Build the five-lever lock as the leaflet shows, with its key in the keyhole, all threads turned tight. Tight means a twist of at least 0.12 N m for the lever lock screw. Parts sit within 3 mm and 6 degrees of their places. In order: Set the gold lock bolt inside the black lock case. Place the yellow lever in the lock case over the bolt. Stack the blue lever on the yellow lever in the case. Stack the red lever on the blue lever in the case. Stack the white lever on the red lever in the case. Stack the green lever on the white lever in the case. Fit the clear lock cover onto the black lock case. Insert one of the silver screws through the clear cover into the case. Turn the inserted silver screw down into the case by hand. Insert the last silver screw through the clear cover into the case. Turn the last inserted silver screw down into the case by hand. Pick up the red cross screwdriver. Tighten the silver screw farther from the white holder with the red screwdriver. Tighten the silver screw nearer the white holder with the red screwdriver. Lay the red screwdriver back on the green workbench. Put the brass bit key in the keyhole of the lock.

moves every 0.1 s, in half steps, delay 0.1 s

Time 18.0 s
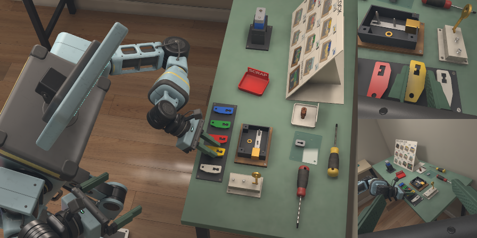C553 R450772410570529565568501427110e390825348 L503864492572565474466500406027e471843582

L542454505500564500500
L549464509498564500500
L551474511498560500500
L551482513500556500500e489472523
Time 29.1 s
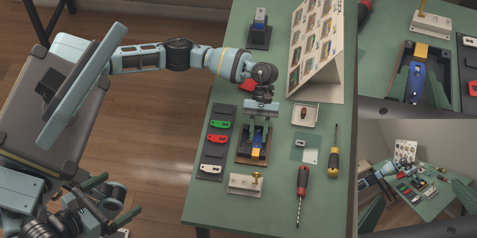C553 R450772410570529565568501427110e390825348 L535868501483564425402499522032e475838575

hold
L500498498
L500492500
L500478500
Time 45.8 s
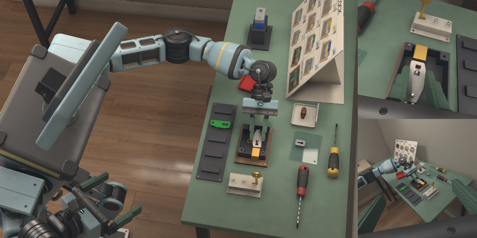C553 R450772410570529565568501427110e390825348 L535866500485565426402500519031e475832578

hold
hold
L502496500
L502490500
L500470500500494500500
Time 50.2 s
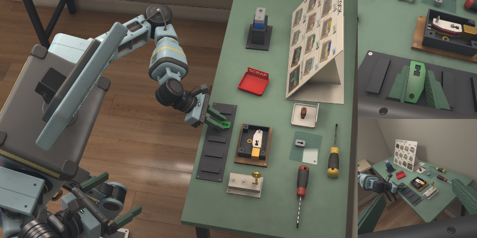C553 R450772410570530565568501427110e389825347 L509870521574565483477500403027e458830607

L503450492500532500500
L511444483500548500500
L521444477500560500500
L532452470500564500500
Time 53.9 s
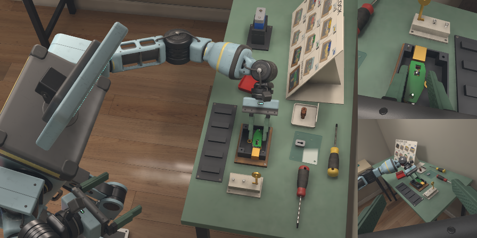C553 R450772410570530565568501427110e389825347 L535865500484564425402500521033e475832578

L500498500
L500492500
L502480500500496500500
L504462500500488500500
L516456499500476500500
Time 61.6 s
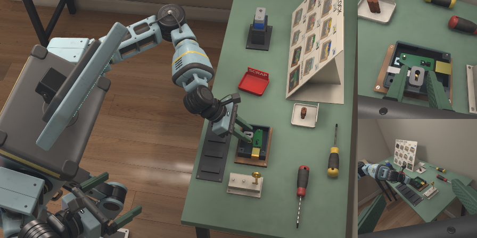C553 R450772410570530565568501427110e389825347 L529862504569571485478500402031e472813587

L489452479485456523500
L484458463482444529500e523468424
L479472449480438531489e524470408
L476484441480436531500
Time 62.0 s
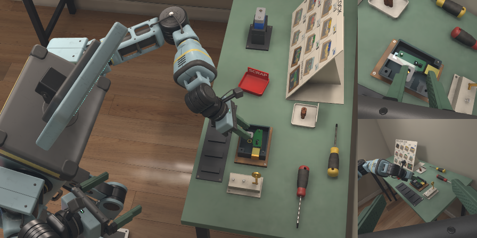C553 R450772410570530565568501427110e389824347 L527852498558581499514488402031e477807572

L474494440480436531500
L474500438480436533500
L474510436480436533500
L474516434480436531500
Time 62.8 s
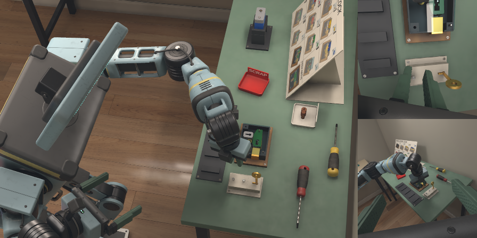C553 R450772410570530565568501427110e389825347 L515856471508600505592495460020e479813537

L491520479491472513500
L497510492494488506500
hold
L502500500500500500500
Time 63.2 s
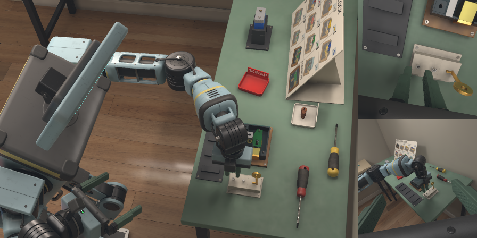C553 R450772410570530565568501427110e389825347 L513860467499600500597501477020e479815536

hold
L500500500
L500506500
L500516500
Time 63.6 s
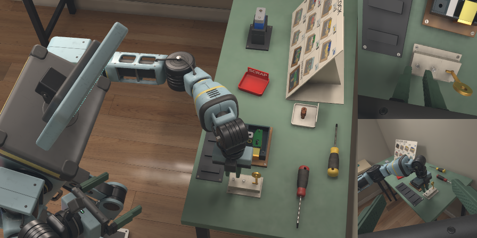C553 R450772410570529565568501427110e389825347 L513860467499600500597501477020e479815535

L502526500
L502534498
L502532500
L500518500
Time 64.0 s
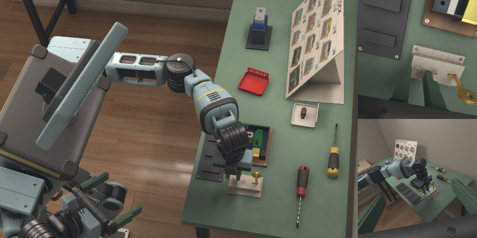C553 R450772410570530565568501427110e389825347 L514866467499600500597501477020e479819536

L500506500
hold
L500502500500500500480
hold
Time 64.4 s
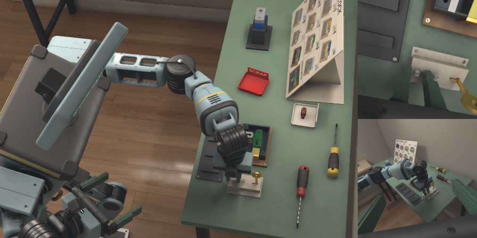C553 R450772410570530565568501427110e389825347 L514867467499600500597501477019e479819536

L500500500
hold
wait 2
L500496500
L500486502500498500500
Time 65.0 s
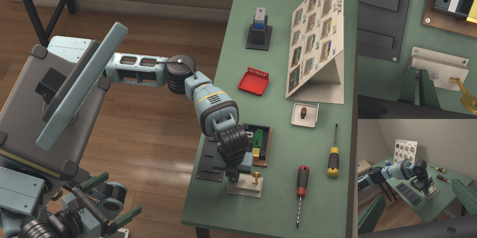C553 R450772410570530565568501427110e389825347 L514867467499600500597501477008e479819536

L503452514500492498500
L508422532500486498500
L516420563498480500500
L522440591498476502500
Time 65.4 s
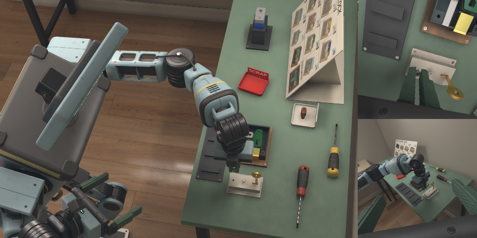C553 R450772410570529565568501427110e389825347 L516854474500600499599500487008e480813542

L529464610500474500500
L532484616500474500500
L532504618500474500500
L530520614500474500500
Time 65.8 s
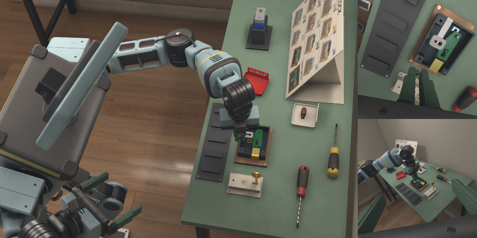C553 R450772410570529565568501427110e389825347 L521849495500600499600500504008e480811556

L526536596500478500500
L521544575500482500500
L511536541500488500500
L503520514
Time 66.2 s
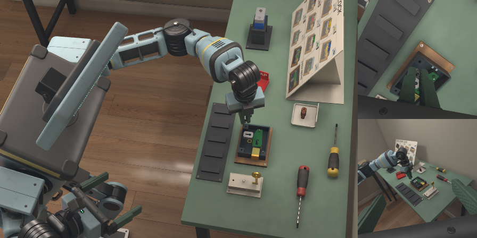C553 R450772410570530565568501427110e389825347 L527857515500600499598500520008e478816574

hold
hold
hold
hold
L502502500
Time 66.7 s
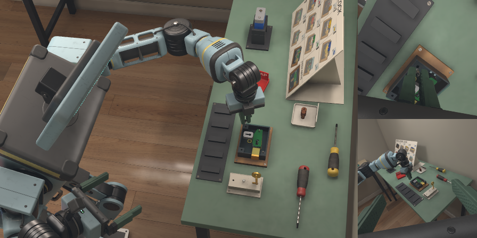C553 R450772410570530565568501427110e389825347 L527858515500600499598500520008e478817574

L502504498
L502508498498500502500
L502510498
L502510500
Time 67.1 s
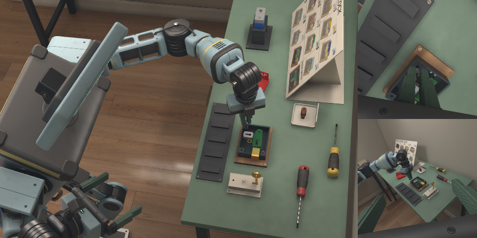C553 R450772410570530565568501427110e389825347 L527859514500600498598501520008e478817573

L502510500
L500510500
L500508500
L500508500
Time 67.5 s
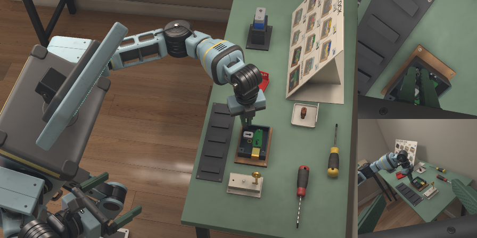C553 R450772410570530565568501427110e389825347 L527862514499600498598501520008e478819573

L500510500
L500510500e498496504
L500508500
L500506500
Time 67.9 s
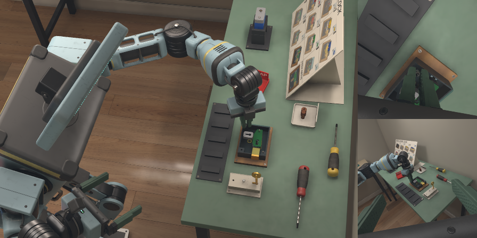C553 R450772410570530565568501427110e390825347 L527864514499600498598501520008e478818574

hold
hold
L502502500500548498500
L502502500500596498500
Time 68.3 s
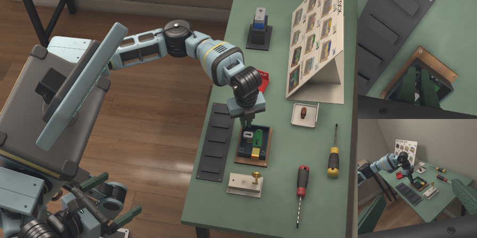C553 R450772410570529565568501427110e390825347 L527864514499600498599501517008e478819574

L502502502500618496500
L502502502500620496500
L502502502502618496500
L502502500502618496500
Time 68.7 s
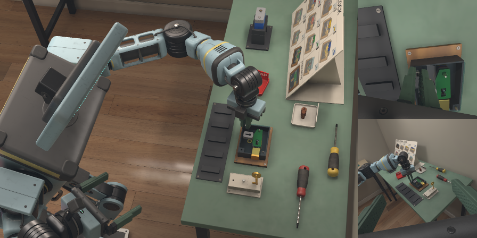C553 R450772410570529565568501427110e390825347 L527864514499600498571499429008e478819574

L502502500500618496500
L502502500500620496500
L502502500500620496500
L504502500500620496500
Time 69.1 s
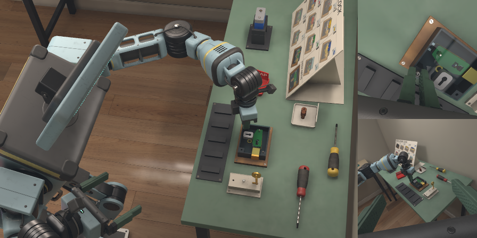C553 R450772410570529565568501427110e390825347 L527864514499600498502498400008e478819573

L504502500500618496500e500494500
L504502500500618496500
L502502500500618496500
L502502498500620496500
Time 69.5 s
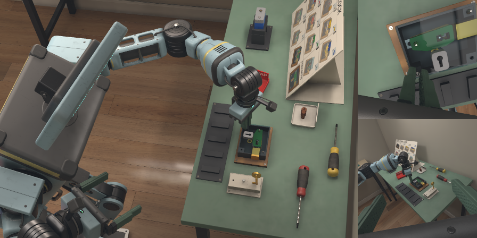C553 R450772410570529565568501427110e389825347 L527864514499600498419498442008e478818574

L502502498500620496500
L502502498500618496500
L502502498500618496500
L502502498500620498500
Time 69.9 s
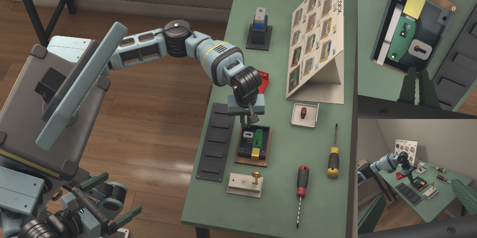C553 R450772410570529565568501427110e389825347 L527864514499600498403500525008e478819574

L502502498500620498500
L502502498500618496500
L502502498500618496500
L500502498500618496500e498494504
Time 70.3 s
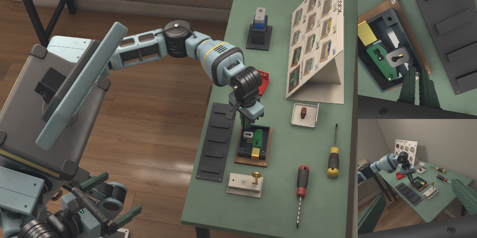C553 R450772410570529565568501427110e389825347 L527864514499600498456501590008e478819574

L500500498500620498500
L500500500500620498500
L500500500500618496500
L500500500500602496510
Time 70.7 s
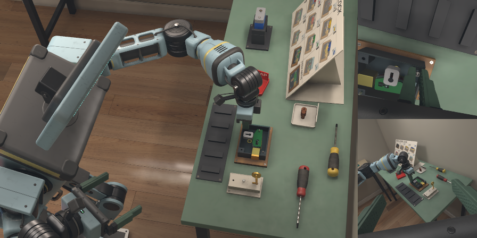C553 R450772410570530565568501427110e389825347 L527864514499600498531503595008e478818574

L500500500500522500507
L500500500500436502500
L500500498500394502500
L500500500500386504500
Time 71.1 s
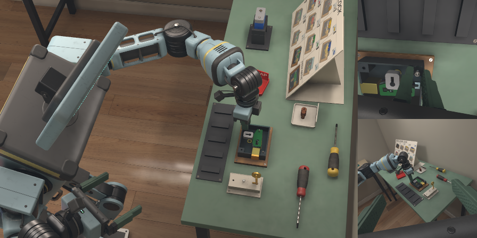C553 R450772410570530565568501427110e389825347 L527864514500600498519502598015e478819574

L500500500500384504500e500498498
L500500500500384502500
L500500500500384502500
L500502500498384504500
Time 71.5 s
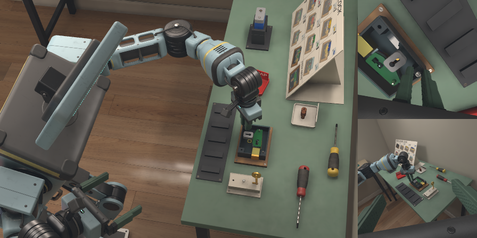C553 R450772410570530565568501427110e389824347 L527864514499600498438501579015e478819573

L500500500498384502500e502496500
L500500500500386502500
L500498500500386502500
L500500500498384504500
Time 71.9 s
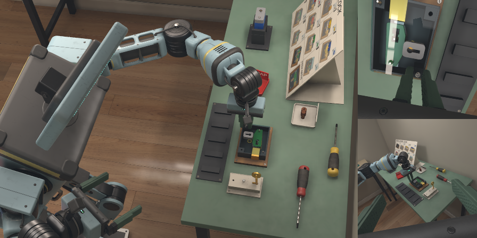C553 R450772410570529565568501427110e389825347 L527864514499600498401500516015e478818574

L500502500498384504500
L500500500500384504500
L500500500500384502500
L500500500500384502500e498494504
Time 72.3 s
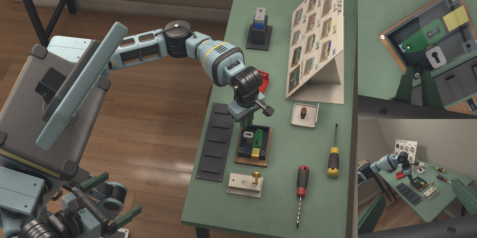C553 R450772410570529565568501427110e389824347 L527864514499600498430498428015e478819574

L500500502500386504500
L500500500500386504500
L500500498500384502500
L500500500500384502500
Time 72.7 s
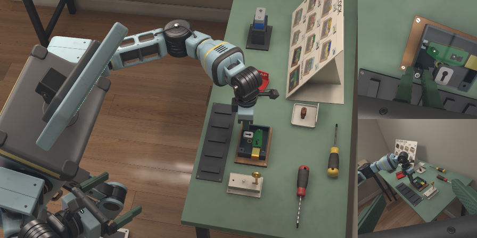C553 R450772410570530565568501427110e390825347 L527864514499600498497498400015e478818574

L500500500500384502500
L500500500500384504500
L500500500498390504500
L500500500498428502500
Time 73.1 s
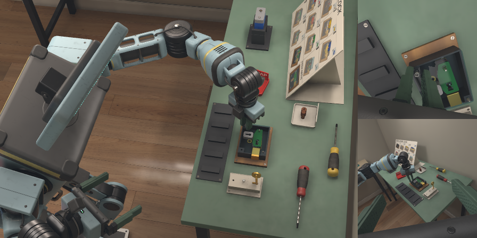C553 R450772410570530565568501427110e390825347 L527864514499600498580499439015e478819573

L500500500500472500500
L500500500
hold
L500500500500496500500
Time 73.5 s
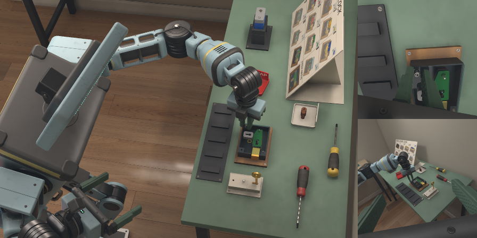C553 R450772410570530565568501427110e390825347 L527864514499600498587499450015e478819574

L500500500500458502500
L500500500500412502500
L500500500500390502500e500494500
L500500500500388502485
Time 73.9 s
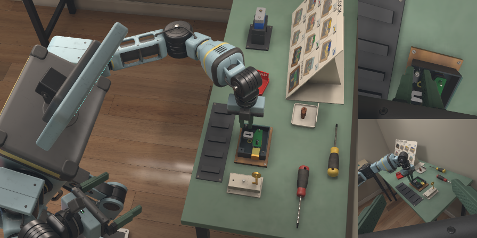C553 R450772410570530565568501427110e390825347 L527864514499600498599500490015e478820573

L500500500500452502500
L500502500500544500500
L502500500500600498500
L502500500500614498500
